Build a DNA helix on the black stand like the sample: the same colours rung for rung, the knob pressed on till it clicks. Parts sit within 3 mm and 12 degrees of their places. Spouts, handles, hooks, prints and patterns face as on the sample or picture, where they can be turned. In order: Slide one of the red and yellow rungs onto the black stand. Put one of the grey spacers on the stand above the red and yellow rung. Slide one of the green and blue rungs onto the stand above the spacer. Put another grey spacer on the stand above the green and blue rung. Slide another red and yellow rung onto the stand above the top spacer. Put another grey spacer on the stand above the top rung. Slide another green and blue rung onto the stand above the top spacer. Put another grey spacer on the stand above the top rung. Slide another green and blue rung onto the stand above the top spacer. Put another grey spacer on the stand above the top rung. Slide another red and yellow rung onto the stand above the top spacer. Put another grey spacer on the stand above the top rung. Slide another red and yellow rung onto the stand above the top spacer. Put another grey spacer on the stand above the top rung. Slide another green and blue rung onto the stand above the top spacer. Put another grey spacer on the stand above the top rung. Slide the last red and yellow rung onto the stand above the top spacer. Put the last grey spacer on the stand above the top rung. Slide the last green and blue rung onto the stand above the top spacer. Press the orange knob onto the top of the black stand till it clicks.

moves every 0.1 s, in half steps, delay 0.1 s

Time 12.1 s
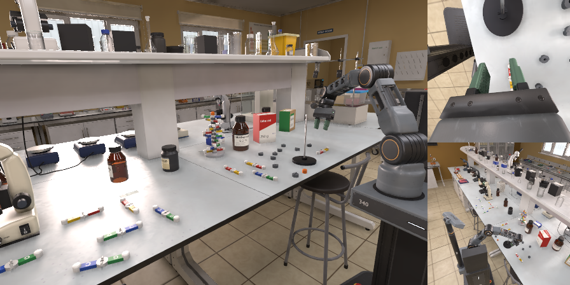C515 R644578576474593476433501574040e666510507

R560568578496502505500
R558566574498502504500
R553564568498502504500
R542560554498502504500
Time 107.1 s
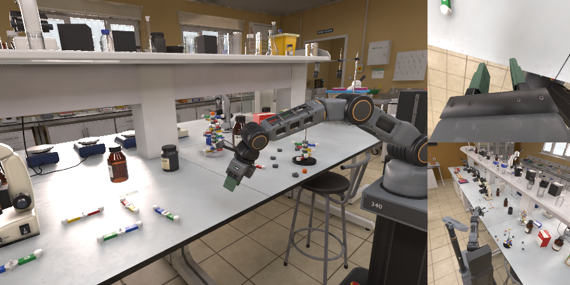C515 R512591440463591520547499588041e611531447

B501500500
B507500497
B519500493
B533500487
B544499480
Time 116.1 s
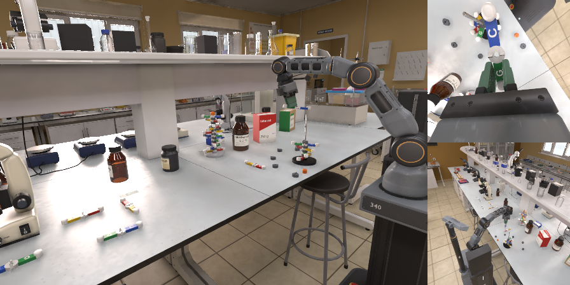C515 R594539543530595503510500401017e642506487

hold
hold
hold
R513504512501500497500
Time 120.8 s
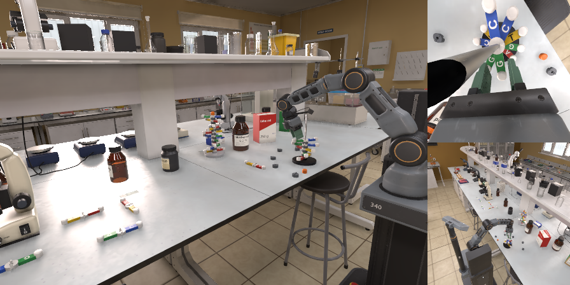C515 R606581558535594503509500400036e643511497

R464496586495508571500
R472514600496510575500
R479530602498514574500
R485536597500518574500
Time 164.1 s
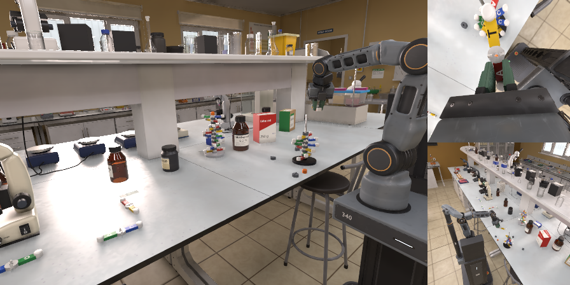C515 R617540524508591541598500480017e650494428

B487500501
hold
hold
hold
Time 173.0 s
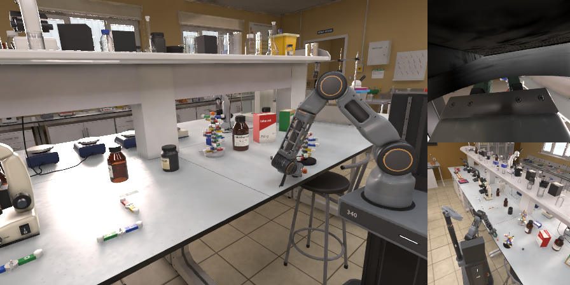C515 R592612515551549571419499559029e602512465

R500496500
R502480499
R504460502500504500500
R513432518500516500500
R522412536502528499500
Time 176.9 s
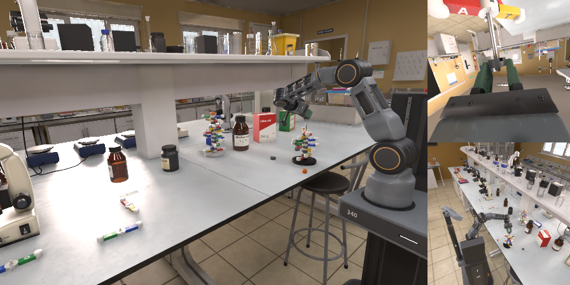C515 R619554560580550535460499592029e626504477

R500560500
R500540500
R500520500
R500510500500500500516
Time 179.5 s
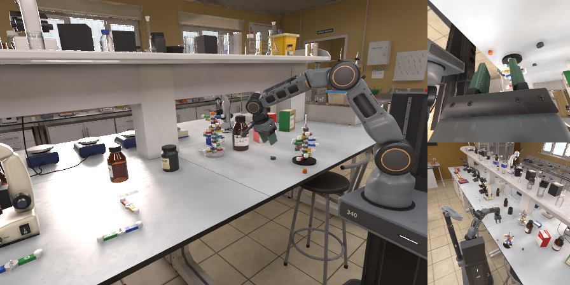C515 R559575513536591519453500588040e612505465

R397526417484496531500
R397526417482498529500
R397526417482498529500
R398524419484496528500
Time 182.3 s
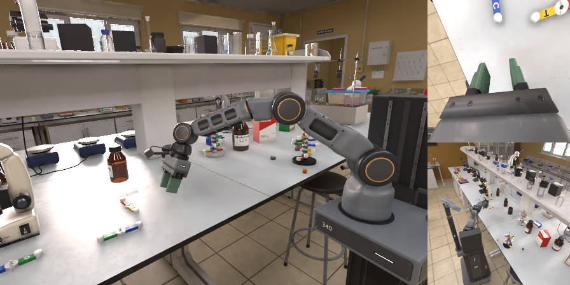C515 R454591435466591476445501583040e553526435

B556500499
B549500499
B539500499
B527500499
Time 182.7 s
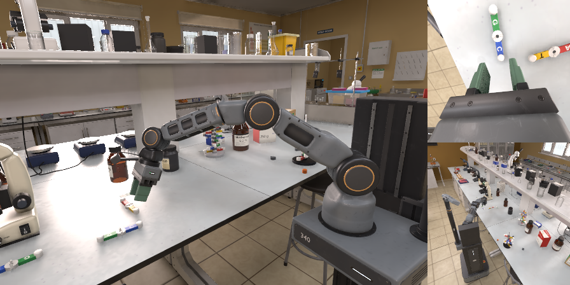C515 R433592423466591476445501583040e532526423

B515500500
hold
hold
hold
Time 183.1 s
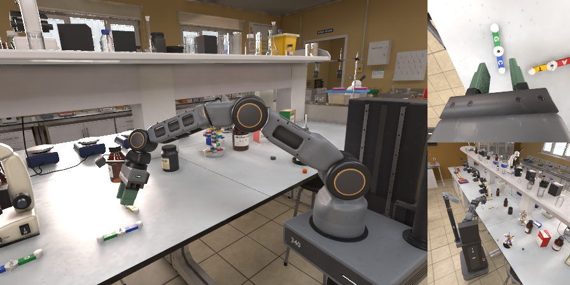C515 R426592420466591476445501583040e525526419

hold
hold
hold
R501516497
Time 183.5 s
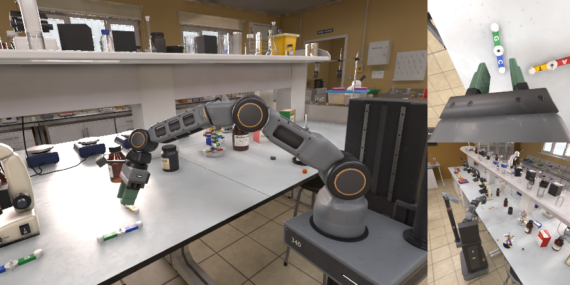C515 R427591420466591476445501583040e525526419

R501536497
R500556496
R500562496
R501552495
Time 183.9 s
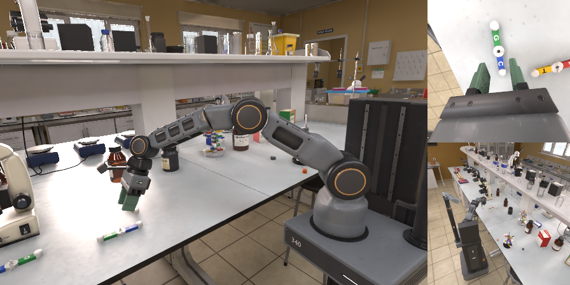C515 R427598419466591476445501583040e524528419

R501534497
R500516500
hold
hold
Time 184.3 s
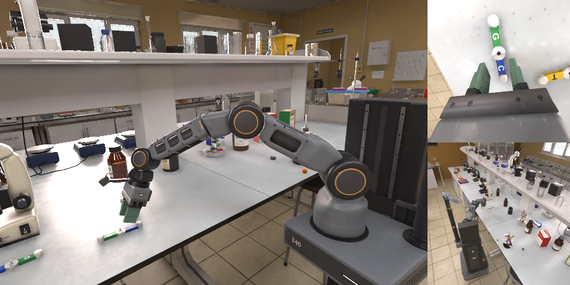C515 R427606419466591476445501583040e522531419

hold
R500514500
R500528500
R500534500
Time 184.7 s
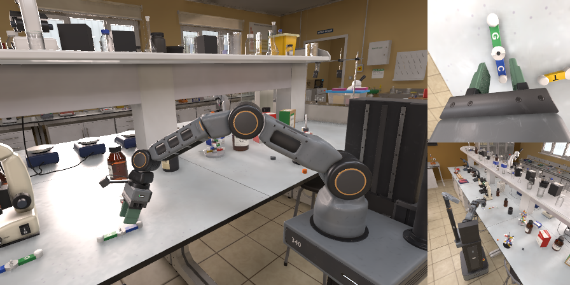C515 R427608419466591476445501583040e522531419

R500530500
R501522502
R501516502500500500460
R500508500
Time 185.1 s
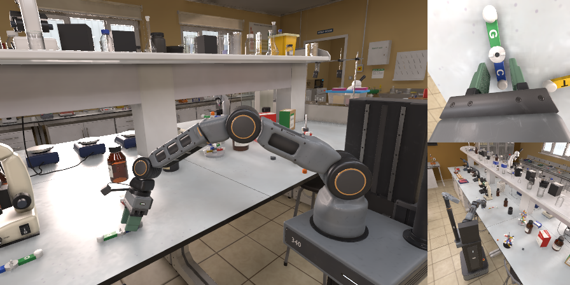C515 R427614419466591476445501583040e520534420

hold
hold
R500500500
hold
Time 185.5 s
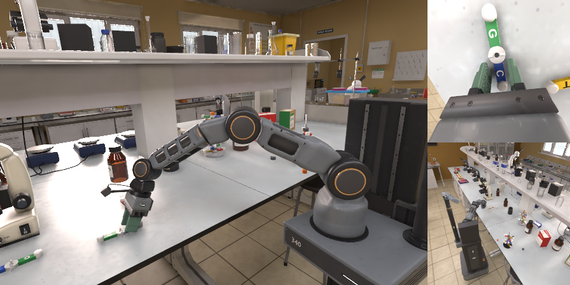C515 R427615419466591476445501583029e520535420

hold
hold
R500496500
R504478502502502499500
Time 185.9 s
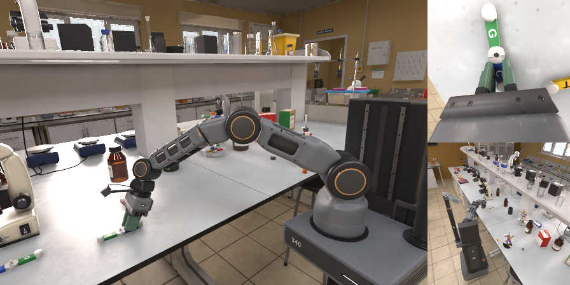C515 R427615419466591476445501583017e520535420

R511456507502506496500
R542440523507516489500
R577434542509528480500
R600438554510532478500
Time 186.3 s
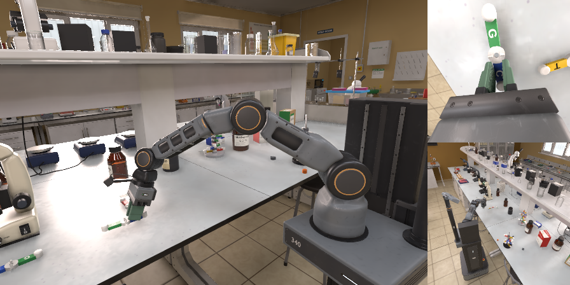C515 R433605422469593482452501588017e524528419

R608446558510532478500
R613452560508530479500
R616454561505530481500
R616454561503532482500
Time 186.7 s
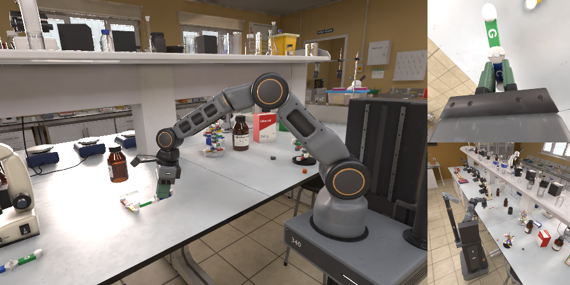C515 R456594435480598494474501597017e539512420

R616454560502532485500
R615454559503532489500
R614454557500532493500
R614452557501534497500
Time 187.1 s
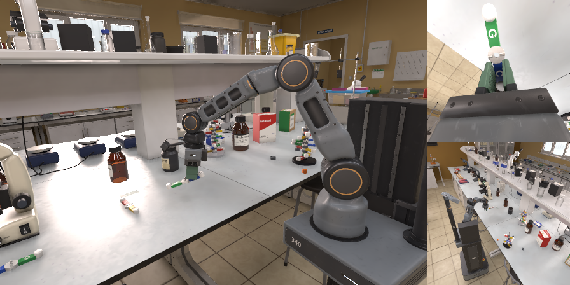C515 R480584448488599500498500600017e556501421

R612452558500534500500
R612452558500536504500
R611452559501536506500
R610452557503536510500
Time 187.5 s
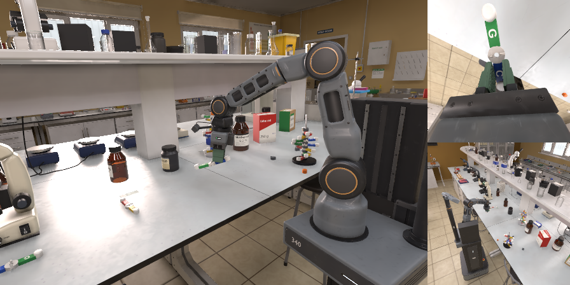C515 R504574460486599503523501597017e575494417

R610452557505538511500
R612452558506538510500
R610452557506538510500
R611450559506540510500
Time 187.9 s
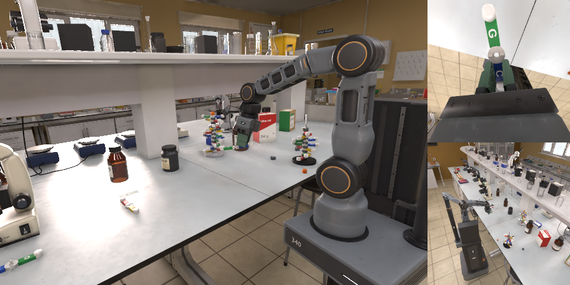C515 R527563473480597510549501587017e590493407

R611452559508540509500
R611450559510540508500
R611450559509538506500
R612450558509538506500
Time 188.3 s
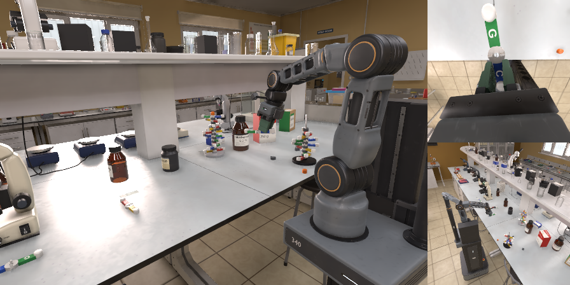C515 R551553485477595522571501570017e594494397

R611452559510538505500
R599458552509536504500
R585464544509530504500
R562474533507522503500
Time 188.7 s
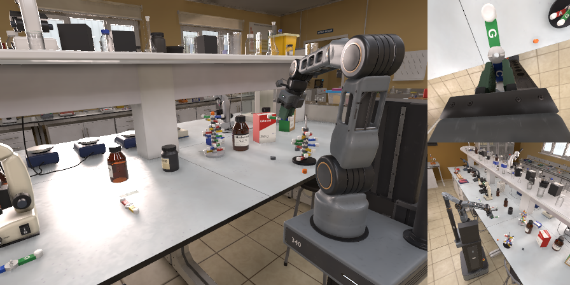C515 R572544496480592533587501549017e590494395

R541482522505514501500
R519490512
hold
R501500502500502500500
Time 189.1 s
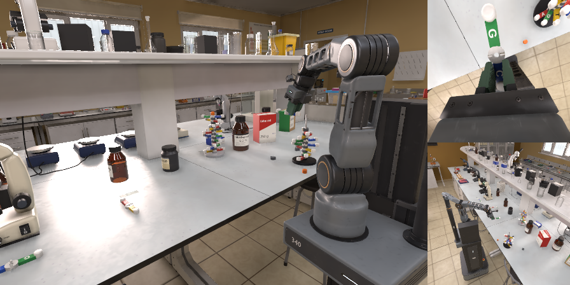C515 R580540500482591538591501542017e588494397

hold
hold
hold
B494500500
B483500500
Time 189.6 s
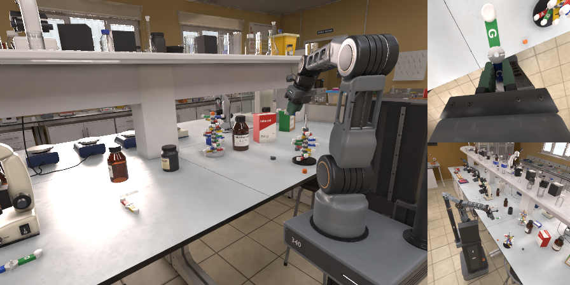C515 R580540500482591538591501541017e588494397

B470500500
B459500501
B449500501
B442500501
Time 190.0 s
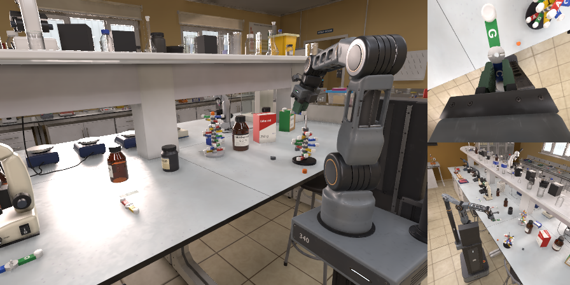C515 R589540506482591538591501541017e598494402

B437500501
B435500501
B435500501
B438500501
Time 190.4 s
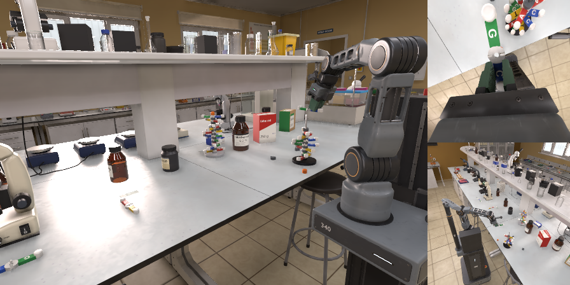C515 R612540519482591538591501541017e621494415

B443500501
B451500501
B460500501
B472500500
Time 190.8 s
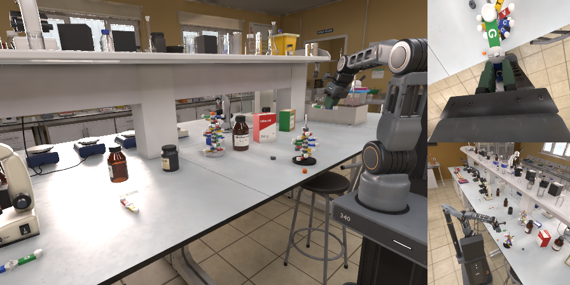C515 R633540531482591538591501541017e642494428

B485500500
hold
hold
hold
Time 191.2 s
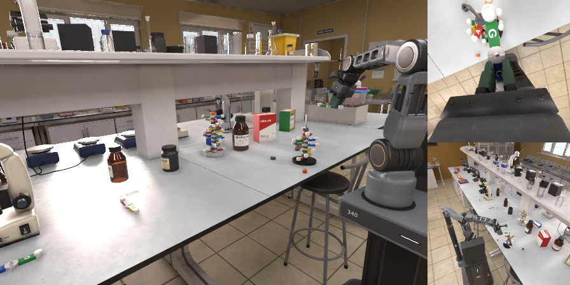C515 R640540535482591538591501542017e649494432

hold
hold
hold
R485502514
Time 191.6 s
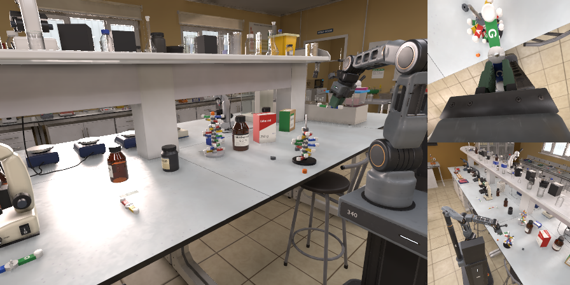C515 R640540535482591538591501541017e649494432

R466506529
R443514553
R425518566500500500500
R423520567
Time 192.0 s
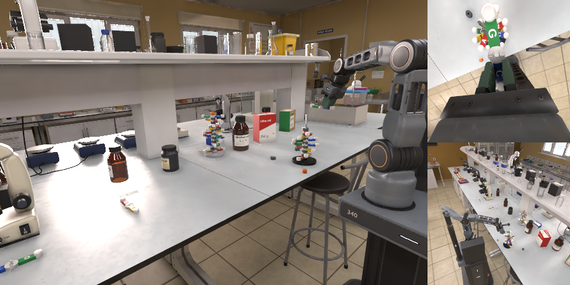C515 R631542543482591537591501541017e650493438

R436522557500500500500
R461526535
R485528514
R497518502
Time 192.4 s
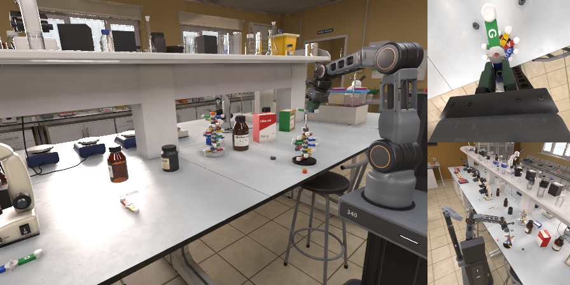C515 R620548553483591537591500541017e647493452

hold
R500500500
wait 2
R500500500
R500504500
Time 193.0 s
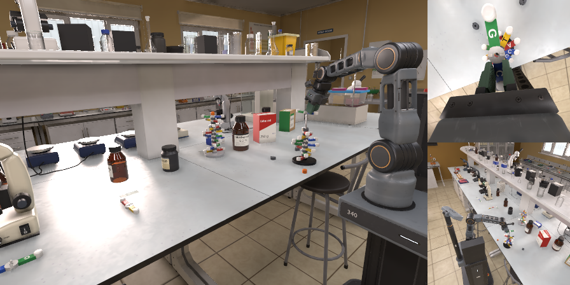C515 R620549553483591537591500541017e647493453

R500508500
R500510500
R500510500
R500510500
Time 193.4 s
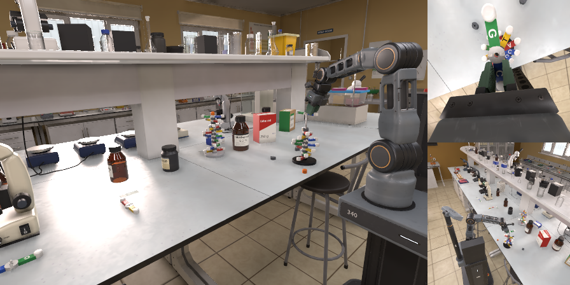C515 R620551553483591537591500541017e647493453

R500512500
R500510500
R500506500
hold
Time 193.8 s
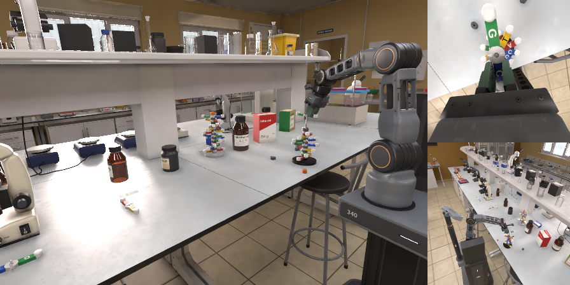C515 R620553553483591537591500541017e647493453

hold
hold
R500516500
R500534500
R500552500
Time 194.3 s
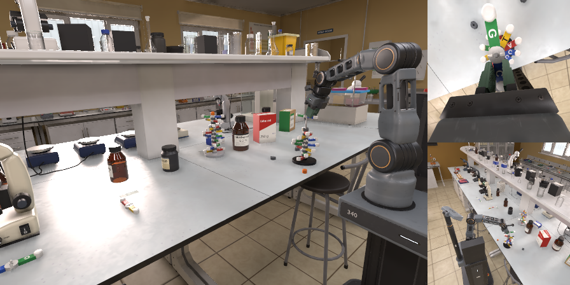C515 R620555553483591537591500541017e647493453

R499558498
R499550498
R500532500
R502518499
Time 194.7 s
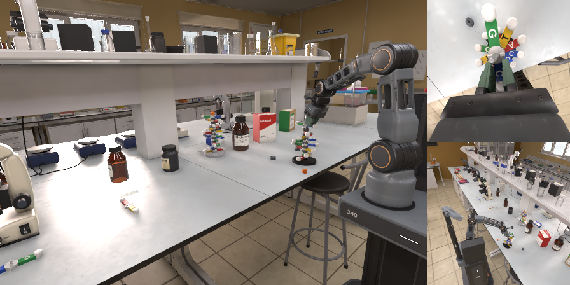C515 R619566553483591537591500541017e647494456

R502510499500500500518
hold
hold
hold
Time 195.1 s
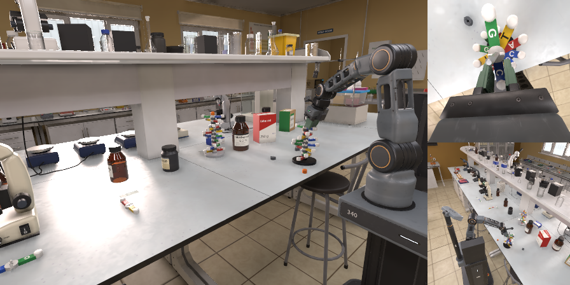C515 R620568553482591537591500541027e646494457

hold
hold
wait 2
R503486486497496499515
R507474473492488495500
